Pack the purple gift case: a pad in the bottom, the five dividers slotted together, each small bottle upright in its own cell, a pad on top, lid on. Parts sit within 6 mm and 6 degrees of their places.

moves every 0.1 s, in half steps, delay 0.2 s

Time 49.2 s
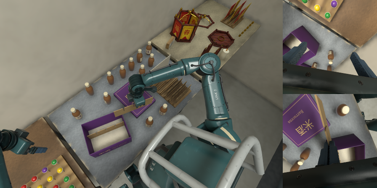C562 R498694334500600499537500407002e572625351 L390677282506599514410499544110e412656213

R423508422500512500500e412500458
R424514420499512502500e413506454
R424516423499512502500e418510450
R429518427499510502500e423512446
R436516434500510500500
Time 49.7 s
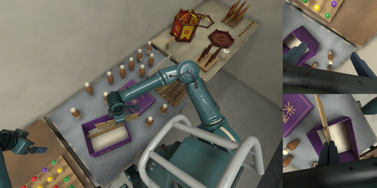C562 R477695313500600499526499403002e548623340 L390676282506599514410499544110e412656213

R454512454500508500500
R471508472
R486502488501502503500
hold
hold
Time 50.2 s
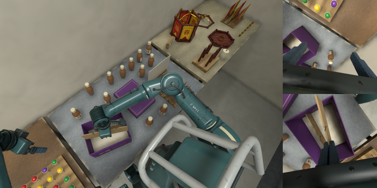C562 R464698300500600499519499402002e532627328 L390677282506599514410499544110e412656213

hold
hold
R502512501
R502524501500498500500
R502540501500494500500
R502552501500490500500
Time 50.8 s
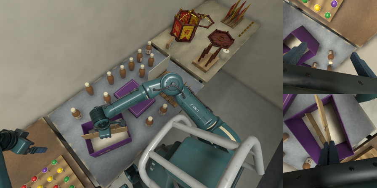C562 R464699300499600499519499402002e532628328 L390676282506599514410499544110e412656213

R499562502500484500500e488530504
R498566503500480500500e487530501
R499568502500480500500
R501568503500482500500
R501568503500488500500
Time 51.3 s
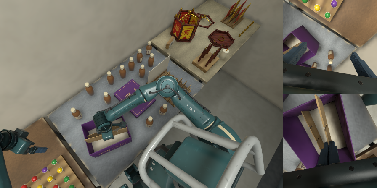C562 R464713301500600499530499405002e529635330 L390676282506599514410499544110e412656213

R499566502502494501500
R500558500
R500546500e497538505
R500532500e500534507
R500520500e501518503
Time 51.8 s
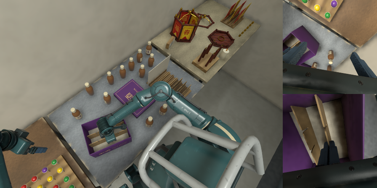C562 R464731301500600500539500408002e526646330 L390677282506599514410499544110e412656213

R500508500
R500502500500500500514
R500500500500500500506
R500500500
hold
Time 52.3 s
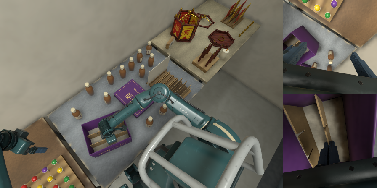C562 R464736301499600500539500408006e526650331 L390677282506599514410499544110e412657213

hold
hold
hold
hold
R500500500500500500511
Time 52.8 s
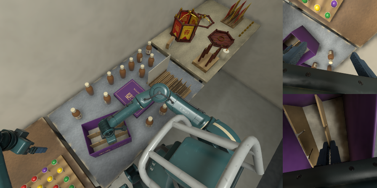C562 R464736301499600499539500408005e526650331 L390677282506599514410499544110e412657213

hold
hold
hold
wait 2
R500488500 L513502506502500494460
R500472500 L528504512505498489460
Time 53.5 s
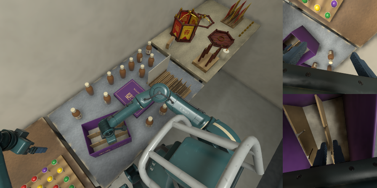C562 R464736301499600499539500408016e526650331 L390677282506599514410499544110e412657213

R500450500 L551506521509498480460
R500430500 L568508528513498470460
R500410500e513450502 L576508531514498466460
R507402505498500499508e519442504 L578508532514496466463
R531424526498496499500 L579506533516496467500
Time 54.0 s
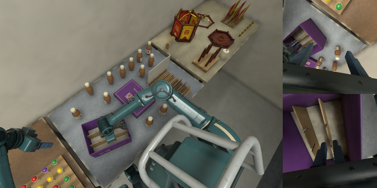C562 R464726301499600500539500408016e528645332 L400678287520596520410510543077e412658212

R555456550500494500500 L581506534516498467500
R574486566500494500500 L581506534514498466500
R582502571501492498500e579490557 L579504533515498464500
R585508574501492498500e584490551 L576504531515496464500
R584510575498492499500e589494547 L576504531515496464500e504512488
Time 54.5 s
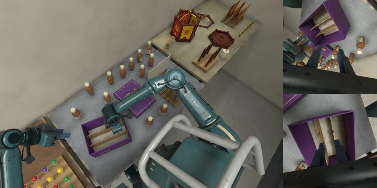C562 R474709310499600499542500409024e541634340 L422679295548582532416532544040e412663210

R584508575498492499500 L577504534516498467500
R584508575501492498500 L577504534516498467500
R585508574501492498500 L578504532517496465500
R584508573500492500500e594506522 L575502532517496465500
R585510574500492500500e595506514 L575502532514498466500
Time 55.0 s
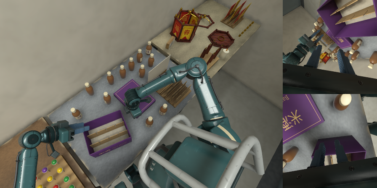C562 R497712330499600499549500413024e566634353 L443680304569558543428551548040e413667208

R584508575501492498500e594510509 L573502531514498466500
R584508575501492498500e593516503 L574502530516496467500
R582508574501492498500e592516498 L573502528516496467500
R585508574501492498500e588520493 L572502530516498467500
R585508574500492500500e581518488 L567502529514498469500e519572528
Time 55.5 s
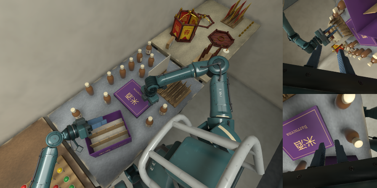C562 R520714350499600500556501417024e592637356 L463681312582527551445564554040e414675210

R582508574500492500500 L551500521510498475500e524574522
R584508575501492498500 L533500513507498483500e521556515
R585508574501492498500 L515500506e512528508
R585508574500492500500
R582508574500492500500 L500500500
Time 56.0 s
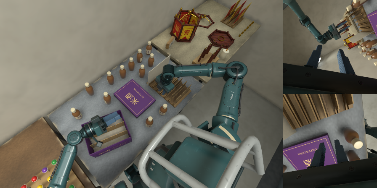C562 R543716370499600500562501421024e614642353 L478682319584500554461570560040e419691215

R581510573501492498500
R577508568501492498500
R570506561501494498500
R551504545500496500500
R532504527
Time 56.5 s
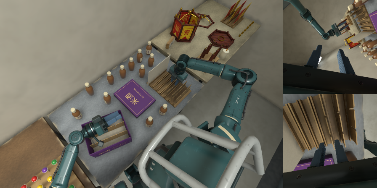C562 R565718390499600500568501426024e626648348 L478682319584500554461570560040e419692216

R514502512
R504500505
hold
hold
R495508497
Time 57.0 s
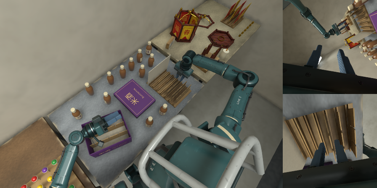C562 R573719397499600500569501428024e628649347 L478682319584500554461570560040e419692216

R491518492
R486536485501498498500
R482550480
R486554485
R493550493
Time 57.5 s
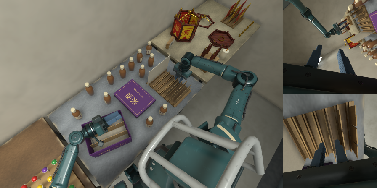C562 R572723395499600501569501428024e627650347 L478682319584500554461570560040e419692216

R497538498
R500526500
R500514500
hold
hold
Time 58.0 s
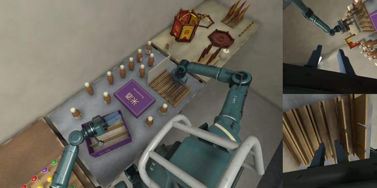C562 R569735393499600501569501428024e625654349 L478682319584500554461570560040e419692216

hold
R502498501500500500476
hold
R500500500
hold
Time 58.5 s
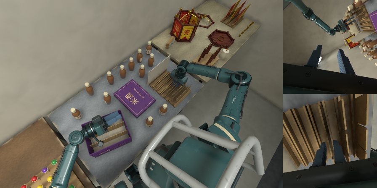C562 R570735393499600501569501428014e625654349 L478682319584500554461570560040e419692216

hold
hold
R500494500
R500482500
R495462497499502502500
R488446492492504504500
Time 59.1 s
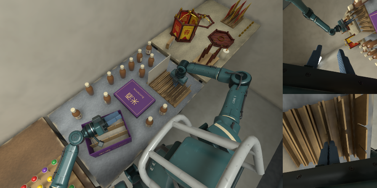C562 R569735393499600501569501428002e625654349 L478682319584500554461570560040e419692216

R475444483485508507500
R460456470478512511500e489488505
R447466464473514515500e482488509
R446470462469516517500
R446470462469516517500
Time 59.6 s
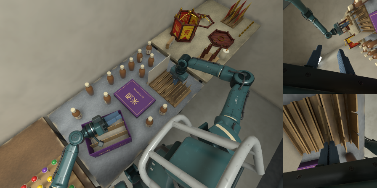C562 R563722388492599489564497423002e624650349 L478682319584500554461570560040e419692216

R447470464471516517500
R447468464471516517500
R446468462469516517500
R446466462469516517500e489502505
R447466464471516517500e488502506
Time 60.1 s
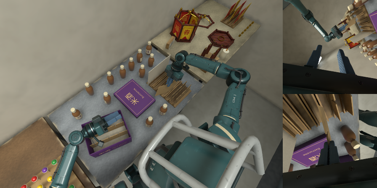C562 R550714379475591467555485418002e621651351 L478682319584500554461570560040e419692216

R446466465471516517500e493502503
R446466465471516517500
R448466466470516516500
R448464466469516517500
R445464467470518518500
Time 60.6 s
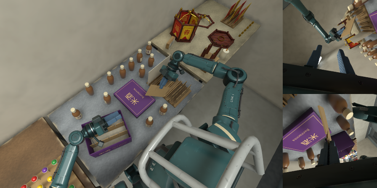C562 R535705370456574449546470417002e618652353 L478682319584500554461570560040e419692216

R445464467471516517500e499522502
R448464466470516516500e501534503
R447464468469516517500e502542501 Le500498500
R448464469470516518500e501542498
R448464469471516517500e498540499
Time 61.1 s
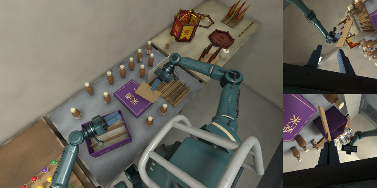C562 R521695361438550439540453421002e617658353 L478682319584500554461570560040e419692216

R448464469471518517500e501546496
R447464471471516517500e495546497
R449464472469516517500e493548495
R449462472469516517500e493554493
R457466475475516515500e490548493
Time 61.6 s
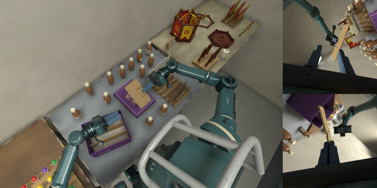C562 R507685353423522440537439430002e616669353 L478682319584500554461570560040e419692216

R466476482482512512500e490538493
R481486489487506508500e492530494
R491494496
hold
hold
